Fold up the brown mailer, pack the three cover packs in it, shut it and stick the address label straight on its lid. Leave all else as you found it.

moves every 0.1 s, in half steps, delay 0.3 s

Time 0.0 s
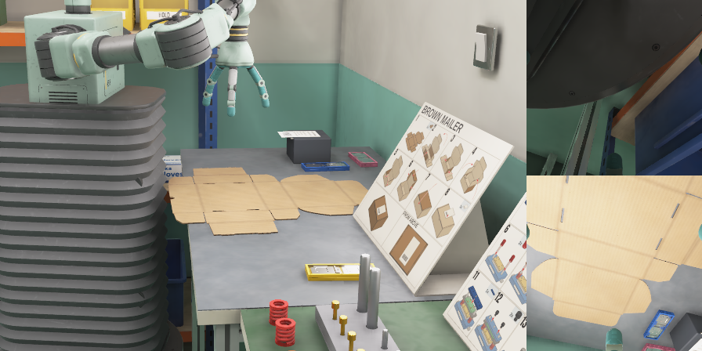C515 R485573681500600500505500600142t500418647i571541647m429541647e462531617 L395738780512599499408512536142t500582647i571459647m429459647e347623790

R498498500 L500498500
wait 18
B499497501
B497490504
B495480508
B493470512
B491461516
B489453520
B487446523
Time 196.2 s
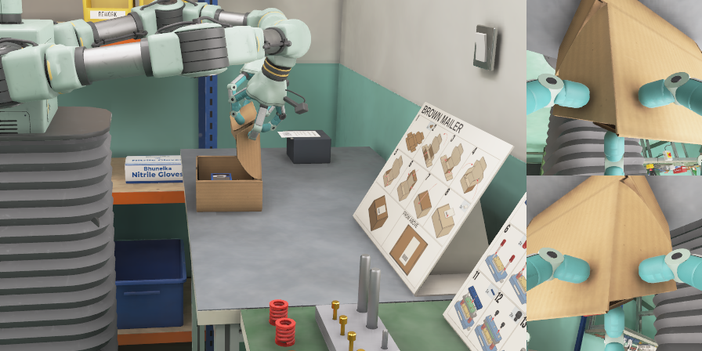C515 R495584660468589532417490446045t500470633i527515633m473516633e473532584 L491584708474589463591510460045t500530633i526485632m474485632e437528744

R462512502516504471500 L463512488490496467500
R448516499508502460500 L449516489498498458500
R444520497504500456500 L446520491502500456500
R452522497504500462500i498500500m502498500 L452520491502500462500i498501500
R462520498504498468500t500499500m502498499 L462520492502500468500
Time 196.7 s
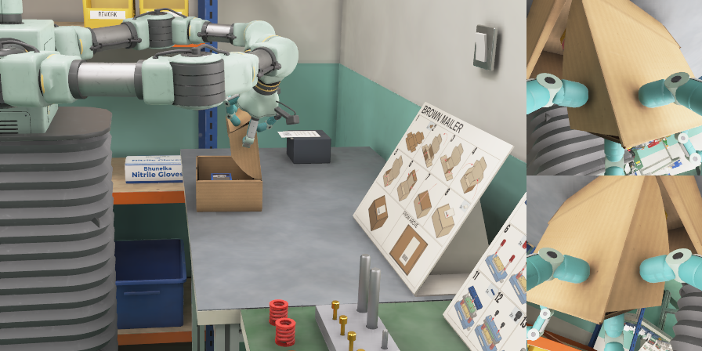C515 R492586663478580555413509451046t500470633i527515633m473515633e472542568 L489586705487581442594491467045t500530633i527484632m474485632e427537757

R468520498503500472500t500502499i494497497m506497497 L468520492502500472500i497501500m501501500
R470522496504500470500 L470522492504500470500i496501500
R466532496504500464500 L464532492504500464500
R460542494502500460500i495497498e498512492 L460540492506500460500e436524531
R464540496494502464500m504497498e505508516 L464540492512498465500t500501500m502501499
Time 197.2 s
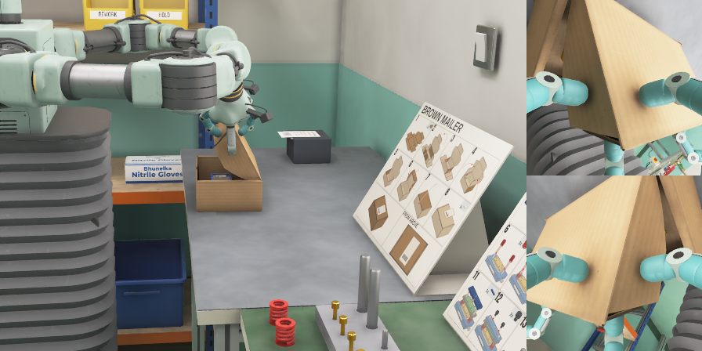C515 R483591662501582558420535452046t500469633i527515633m473515633e470542559 L480590704512582444587465467046t500530633i528485633m473485633e410542771

R474530497484506471500 L472530495519496473500t500498499i494502497m505503497
R482522497477508477500 L480522497525492481500
R484522495475510477500i497499499 L484522499529490484500
R482526495471514474500 L482526499533486482500i496502499m503502499
R482528495467518472500m502497499 L482530499537484478500i498502499
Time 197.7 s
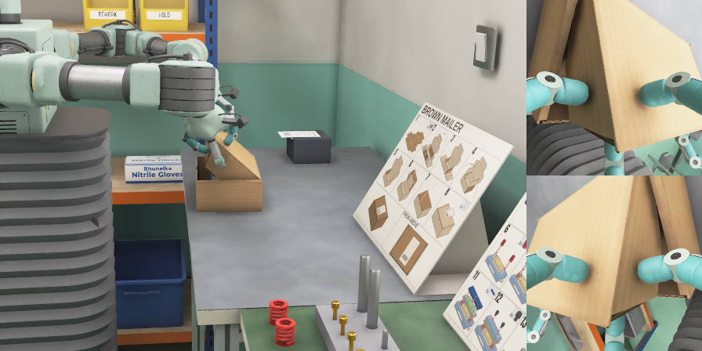C515 R476599661526580554432555451043t500469632i525514632m475515632e470542562 L473599703536580452575445464045t500531633i527485633m475485632e398545777

R484532497466520470500t500503499i498498499m503497499 L484532497539480476500i499502500
R486530497470520470500i497499499 L486530497535480478500t500497499i499502500
R492518496479514479500t500504499i497499499m504496499 L492518498523486483500i497501499m502503499
R496508496t500503500i498500501m502497500 Lt500496499i496501499m504504500
Rt500502500i500500501 Lm503503500
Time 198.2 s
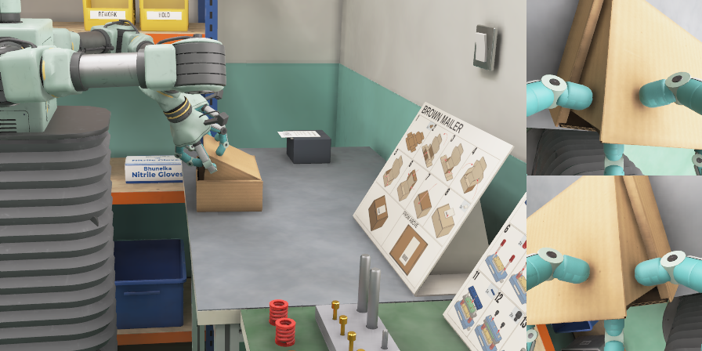C515 R473605660545583533437556446040t500470632i523513631m476514632e473536579 L469605704551583476571444458041t500530632i524487631m476486631e400545776

Rt500501500i501500501 L500498498502498500500t500498499i500500501m502502500
Rm501499499 Li501500501
Ri501501500 Lt500499500m501501500
R498498498498502502500t500500501i501501500 L500498498502500502500i501500500m500501500
R494498498493504512500 L496496498503498512500i501499500
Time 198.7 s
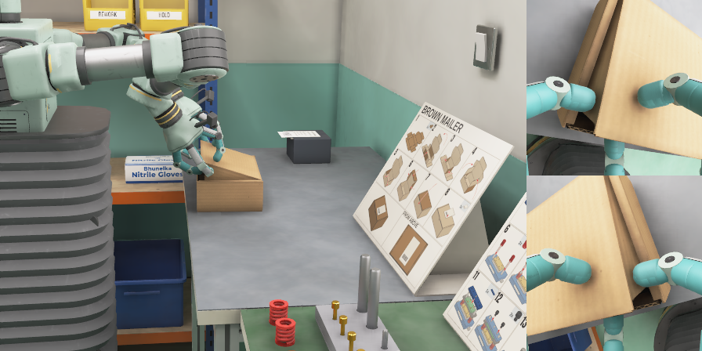C515 R473607660555581523439557445039t500471632i522513632m475513633e473533590 L468607704558581487570443457038t500529632i522487631m476487632e405547774

R490496497489506523500 L492496496507496524500
R488496497486506531500i501500501m501499500 L490494495508494532500t500499500
R488496497486506535500 L488494495510494537500t500499500
R488498497486506537500t500501499 L488496495510494539500
R488498499484504537500 L490498495510496541500
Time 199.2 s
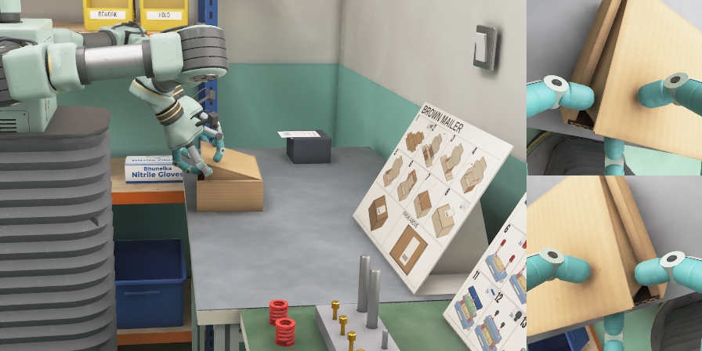C515 R472607659548586517433549444041t500470633i523513632m475514633e473533590 L468607704550586491576451457041t500529632i523487632m475486633e409543771

R490500497484504537500t500500499i502502500m498502499 L490500495510496541500t500501500i503498501m498498500
R492500500484502537500m498502500 L490500497510496539500t500502500
R494504498484502535500 L492502498510498537500
R494506500484502531500 L494504498510498535500
R492508498482500529500 L494506496512498533500
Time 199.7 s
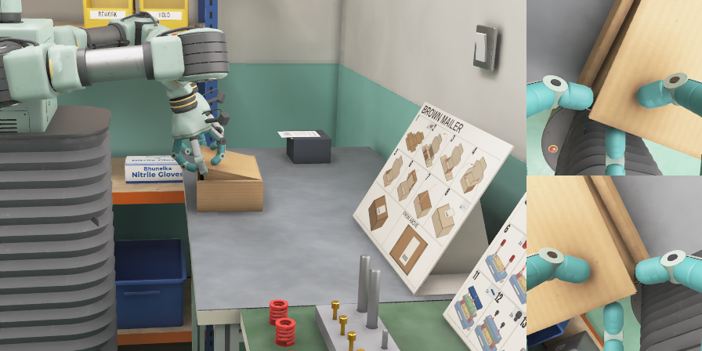C515 R469607659525597506421524443041t500470632i524514633m476513633e473534590 L465607704525597498587476457040t500529632i524486632m476487633e417538766

R494508498482500529500 L494506496512500531500
R494510498483500527500t500501501 L496510496512500531500
R496514500485500525500 L496514498512500529500
R496516500489500517500 L498514498509500519500
R496516498 L496514498
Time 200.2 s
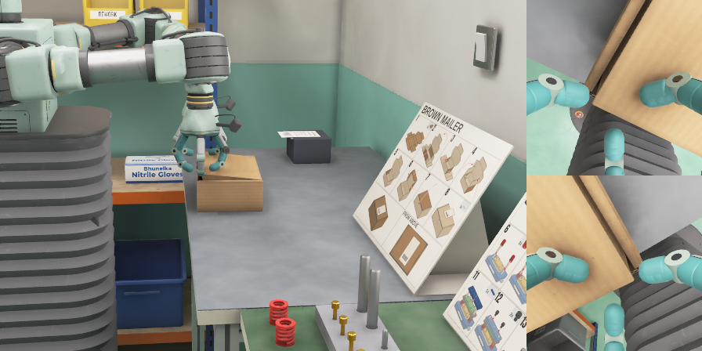C515 R467609659499600493418495443044t500469632i526515633m474515633e473536594 L463609704498600507590504457045t500531632i526485633m474485633e427534758

R496512498 L498510498502502502500t500499500
R496508496t500499501 L496506498
L496506500t500500501
hold
Lt500501502
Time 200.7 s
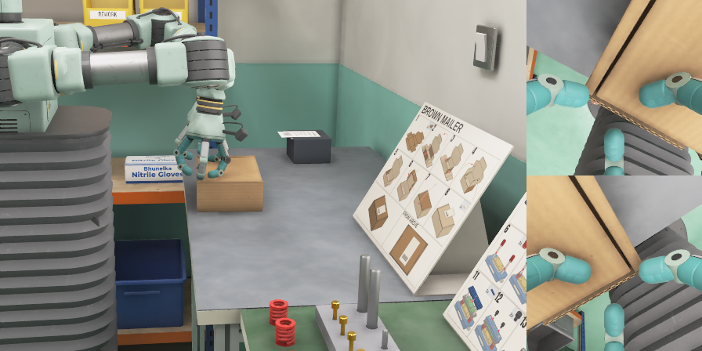C515 R467612659487598486420481444043t500471632i526515633m474515633e472538599 L463612704486598512589518458045t500530632i526485633m474485633e432535752

Rt500498502
hold
R498500494 L496502500
R503474480504500494500t500498503 L500482506496496496500t500502503
R510446464513500489500 L501458512492492492500
R529432445515500487500t500500501 L509438517491488487500t500501501
R548436434513500491500t500501499 L515432515491486487500t500499499
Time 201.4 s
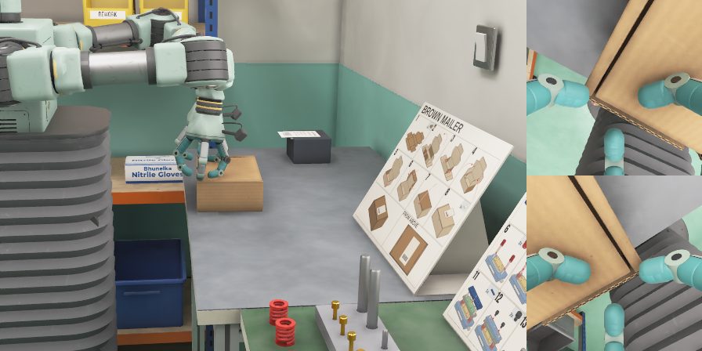C515 R467612659488598486420482443044t500470632i526515633m474515633e472538598 L463612704486598512589518457044t500529632i526485633m474485633e432535752

R564448425508500492500 L527436515493482488500
R570456426508500494500 L539440516495478490500
R574460424506500494500t500500499 L545444516496474492500t500500499
R572462424506500496500 L547444515496472492500
R572462424504498494500 L547444515496472492500
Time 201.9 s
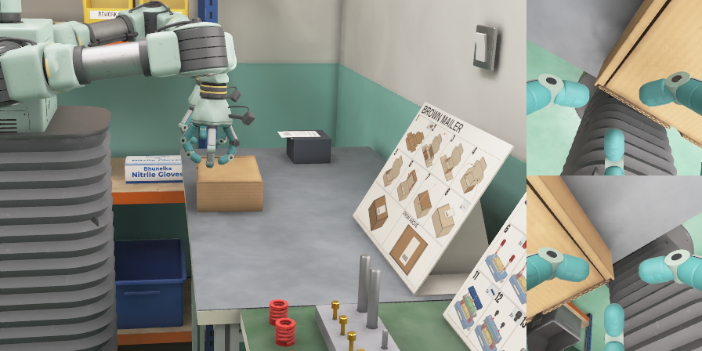C515 R476599646496600495419494442044t500470633i526515633m474515633e472529578 L467600708494600504594507466045t500530633i526485633m474485633e425529758

R568464428504498494500 L545448512496474492500
R547474450 L530464508496482494500
L514482505
L502494502500498500500
hold
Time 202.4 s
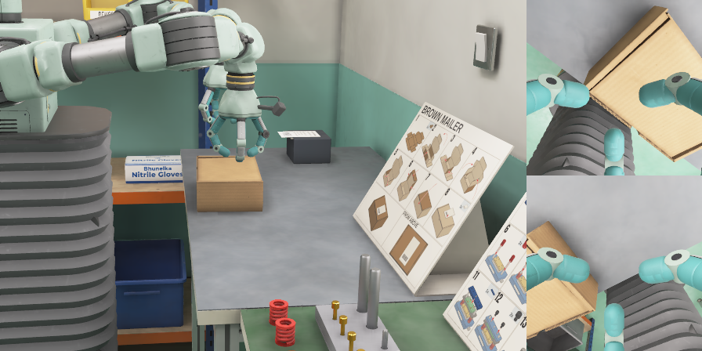C515 R491592631499600499419499441044t500470632i526515633m474515633e469525565 L477589711499600501599501485045t500530632i526485633m474485633e425525757

hold
hold
R498498498
R500498500
R502498500 L500498498
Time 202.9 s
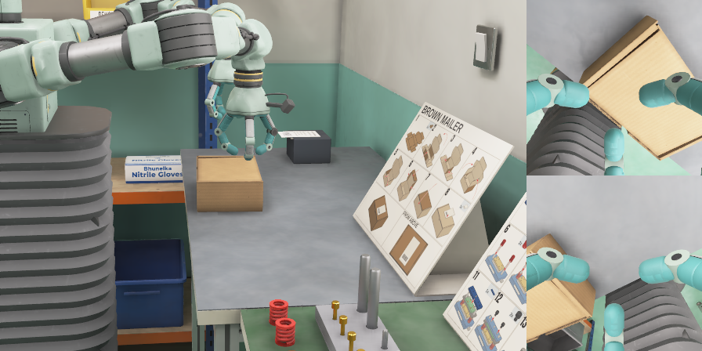C515 R494591628500600500419500441044t500470632i526515633m474515633e468524563 L479587712500600500599500489045t500530632i526485633m474485633e425524757

hold
hold
L498498500
hold
hold
B497502499
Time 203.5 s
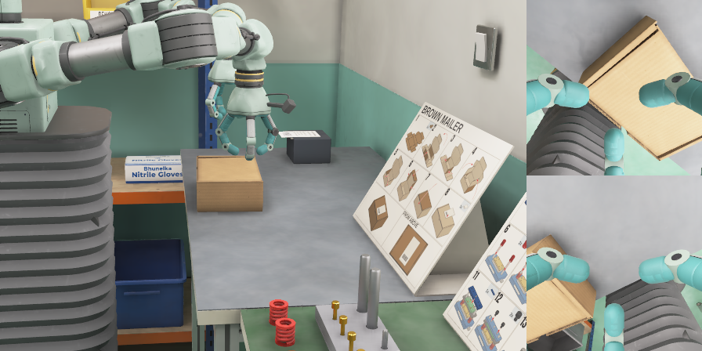C515 R495591628500600500419500441044t500470632i526515633m474515633e468524563 L479587712500600500599500489045t500530632i526485633m474485633e425525757

B490507495
B479515490
B469524485
B460530481
B454534479
B451537477
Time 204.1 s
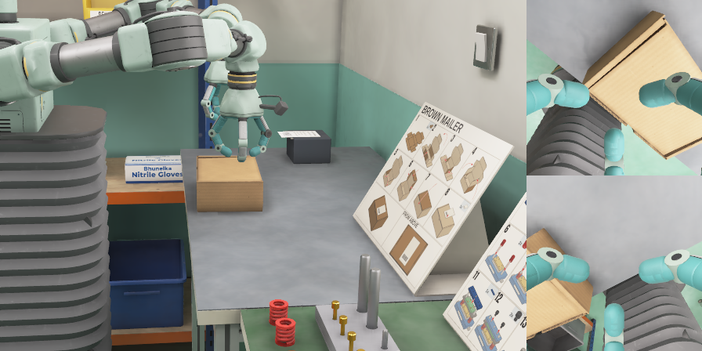C515 R489592628500600500418500443044t500470632i526515633m474515633e462524564 L475587712499600501599501487045t500530632i526485633m474485633e422524758

B451537477
B454535478
B459531480
B466526483
B475518488
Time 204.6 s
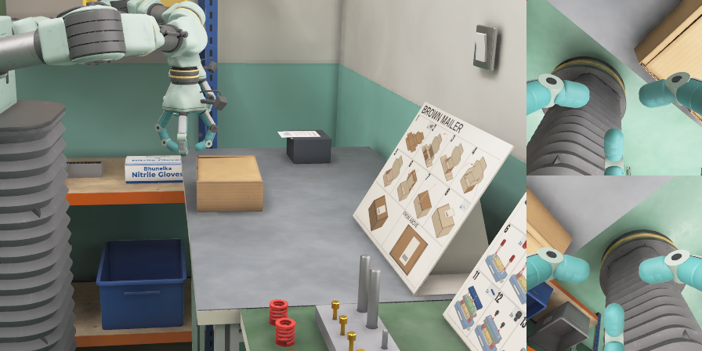C515 R459591634500600500413500450044t500470632i526515633m474515633e429524571 L452587718500600500598500478045t500530632i526485633m474485633e404524768

B486510494
hold
hold
hold
hold
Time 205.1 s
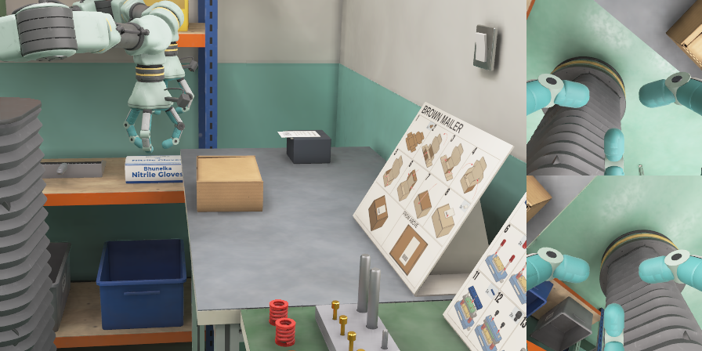C515 R443591638500600499411500454044t500470632i526515633m474515633e408524577 L440587723500600500597500474045t500530632i526485633m474485633e394525774

hold
hold
hold
hold
hold
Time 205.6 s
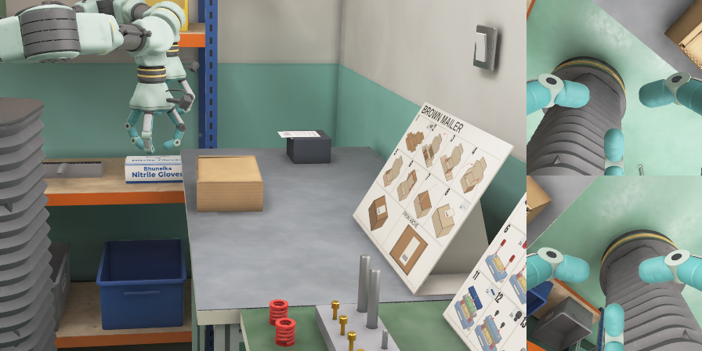C515 R443591637500600500411500454044t500470632i526515633m474515633e408524577 L440587722500600500597500474045t500530632i526485633m474485633e394525775

hold
R496496500
hold
R498498500
L500500496498502500500
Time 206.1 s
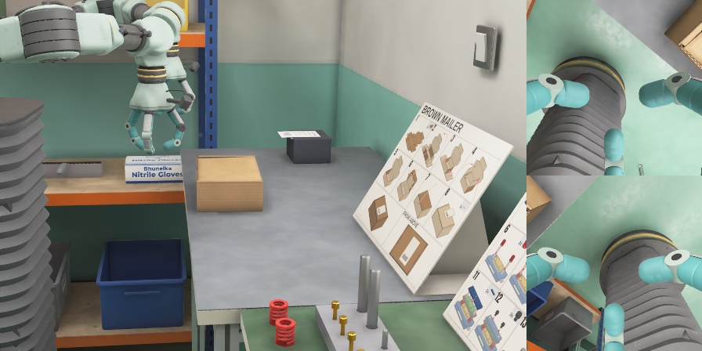C515 R444591637500600500411500454044t500470632i526515633m474515633e408524577 L441587722500600500597500474045t500530632i526485633m474485633e394525775

L503502490494504500500
L507506482490508497500
L511508477484512495500e506512496
L516512469478518495500
L518514461474520493500
L523514453468522490500e506534502
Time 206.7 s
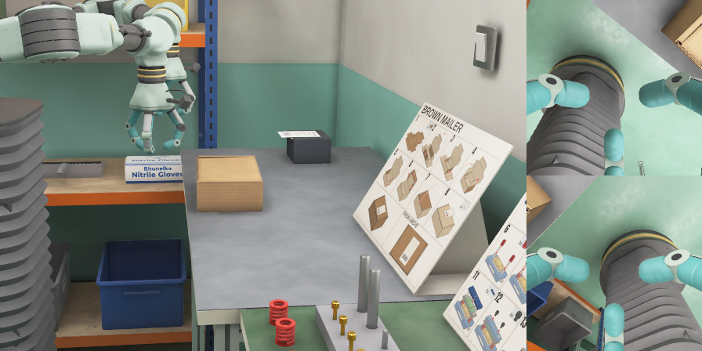C515 R444591637500600500411500454044t500470632i526515633m474515633e408524577 L441588721500600497596499472045t500530632i526485633m474485633e394526775

L529512447465522486500e506530500
L535510444461524482500e506534500
L539506440457522478500e504540502
L545502440453520473500e504550504
L553496441452516469500e502550504
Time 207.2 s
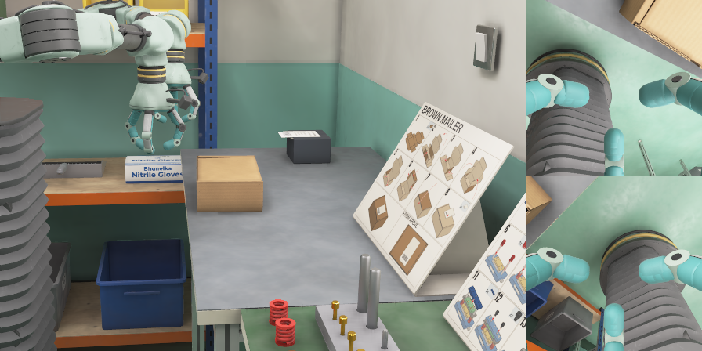C515 R444591637500600500411500454044t500470632i526515633m474515633e408524577 L447591711504597476590486459045t500530632i526485633m474485633e395531775

L561488447450512463500e500554506
L566482455450506459500e500554506
L574476468452498455500e496556506
L581474484454490453500e494558506
L588470503457482450500e490558507
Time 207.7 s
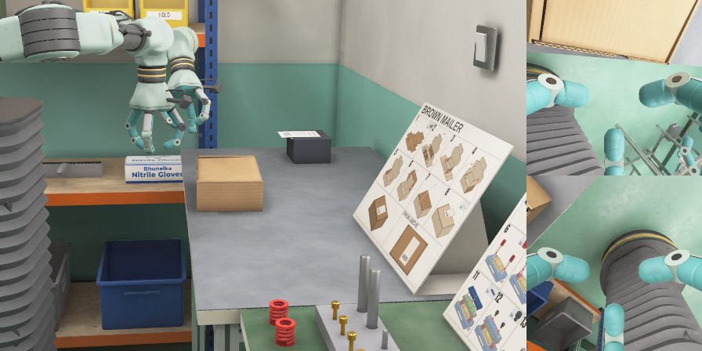C515 R444591637500600500411500454044t500470632i526515633m474515633e408524577 L460591695518578440575450458045t500530632i526485633m474485633e395542777

L593470525463474450500e490558505
L594474547469466450500e490562503
L593480567475460453500e488560503
L587488587480454455500e486556503
L581496604488448457500e484554503
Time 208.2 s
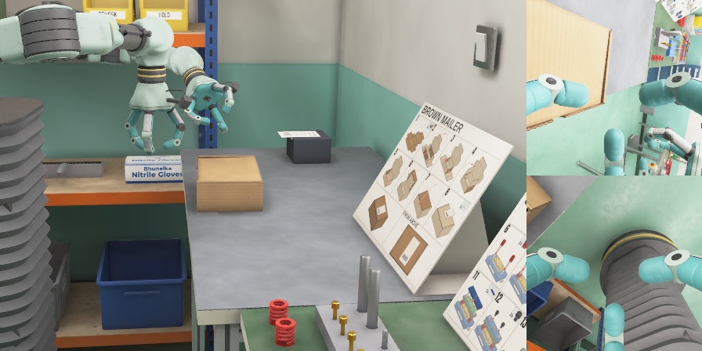C515 R444591637500600500411500454044t500470632i526515633m474515633e408524577 L480584694548542423553416487045t500530632i526485633m474485633e393554779

L570504620494444464500
L557516629500442470500
L545522635503442474500e484548501
L533528636509442480500e484546499
L521534633511444487500
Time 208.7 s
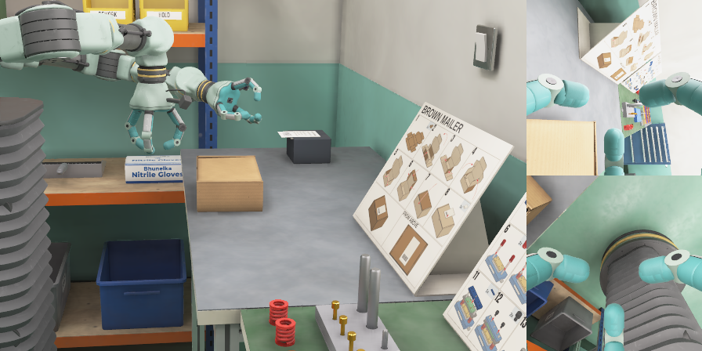C515 R444591637500600500411500454044t500470632i526515633m474515633e408524577 L501583717583513445523403511045t500530632i526485633m474485633e388565781

L509538629515448491500
L500538618514452495500e488532497
L492536606514456499500e490530497
L489532592512462501500
L486528575512468501500
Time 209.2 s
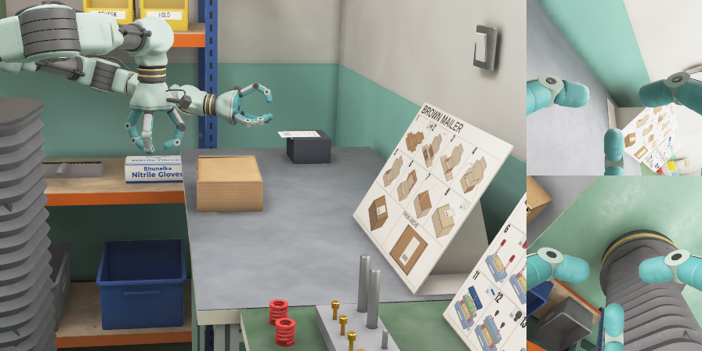C515 R444591637500600500411500454044t500470632i526515633m474515633e408524577 L508589746598505481507401511045t500530632i526485633m474485633e385572782

L487520559510476503500
L488516541508482502500
L493506524
L496502508
L498496500500498500500
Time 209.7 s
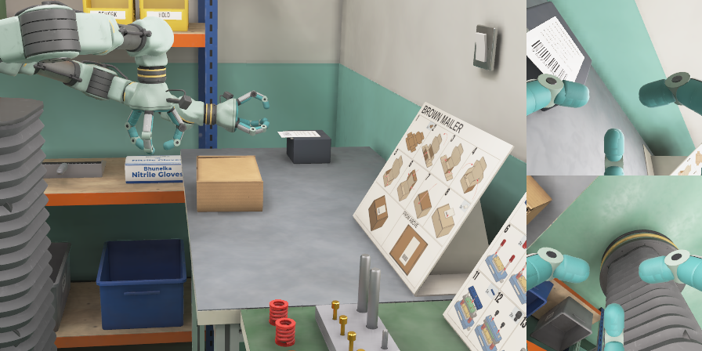C515 R444591637500600500411500454044t500470632i526515633m474515633e408524577 L506598768599505511505400502045t500530632i526485633m474485633e382576783

hold
hold
hold
hold
hold
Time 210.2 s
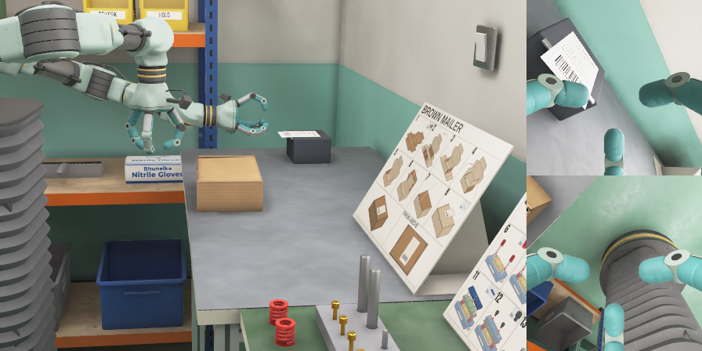C515 R444591637500600500411500454044t500470632i526515633m474515633e408524577 L505599771599506515505400501045t500530632i526485633m474485633e382577782

hold
L498494498
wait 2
L496496498
hold
L498500500t500498500i496502500m504502500
L501520512t500497500i496503500m505503500
L505544526t500496500i496503500
L508562530t500495500i496503500m504502500
L511562527500500498500t500496500
L505544514t500499499i497502498m503502498
